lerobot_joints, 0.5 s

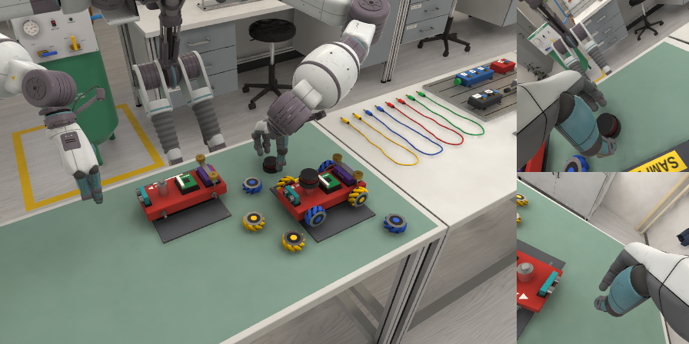R joints 77 92 -66 129 51 -54 57, 565 -437 133, -1 1 -100, 100 -10 -1, 4, tips 21 41 154, 24 76 155, 8 54 93. L joints 104 30 -97 97 -68 94 66, 564 52 41, 0 1 -100, 100 -2 0, 69, tips 21 -14 153, 34 -104 155, 9 -104 154. Torso joints 452. Base. Camera 1369 -455 780, -67 38 -64, 50 86 -1
{"right_j1.pos": 76.8, "right_j2.pos": 91.8, "right_j3.pos": -65.7, "right_j4.pos": 129.2, "right_j5.pos": 51.1, "right_j6.pos": -53.6, "right_j7.pos": 57.2, "right_grip.pos": 3, "right_thumb_x.pos": 21.0, "right_thumb_y.pos": 40.8, "right_thumb_z.pos": 153.8, "right_index_x.pos": 23.6, "right_index_y.pos": 75.7, "right_index_z.pos": 155.3, "right_middle_x.pos": 8.2, "right_middle_y.pos": 54.2, "right_middle_z.pos": 93.0, "left_j1.pos": 103.5, "left_j2.pos": 29.6, "left_j3.pos": -96.7, "left_j4.pos": 96.6, "left_j5.pos": -68.5, "left_j6.pos": 94.0, "left_j7.pos": 65.9, "left_grip.pos": 58, "left_thumb_x.pos": 21.3, "left_thumb_y.pos": -14.1, "left_thumb_z.pos": 153.0, "left_index_x.pos": 33.5, "left_index_y.pos": -103.8, "left_index_z.pos": 154.6, "left_middle_x.pos": 9.3, "left_middle_y.pos": -103.8, "left_middle_z.pos": 154.2, "t1.pos": 452.3, "forward.pos": 0.0, "left.pos": 0.0, "turn_left.pos": 0.0}

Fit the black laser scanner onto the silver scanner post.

{"right_j1.pos": 76.8, "right_j2.pos": 91.8, "right_j3.pos": -65.8, "right_j4.pos": 129.2, "right_j5.pos": 51.1, "right_j6.pos": -53.6, "right_j7.pos": 57.2, "right_grip.pos": 3, "right_thumb_x.pos": 20.9, "right_thumb_y.pos": 40.1, "right_thumb_z.pos": 153.8, "right_index_x.pos": 22.9, "right_index_y.pos": 76.3, "right_index_z.pos": 155.2, "right_middle_x.pos": 8.2, "right_middle_y.pos": 54.1, "right_middle_z.pos": 93.0, "left_j1.pos": 102.0, "left_j2.pos": 29.2, "left_j3.pos": -97.3, "left_j4.pos": 95.5, "left_j5.pos": -70.0, "left_j6.pos": 93.0, "left_j7.pos": 64.9, "left_grip.pos": 45, "left_thumb_x.pos": 21.4, "left_thumb_y.pos": -20.4, "left_thumb_z.pos": 153.0, "left_index_x.pos": 33.5, "left_index_y.pos": -94.2, "left_index_z.pos": 154.6, "left_middle_x.pos": 9.2, "left_middle_y.pos": -94.4, "left_middle_z.pos": 154.2, "t1.pos": 452.4, "forward.pos": 0.1, "left.pos": 0.1, "turn_left.pos": 0.0}
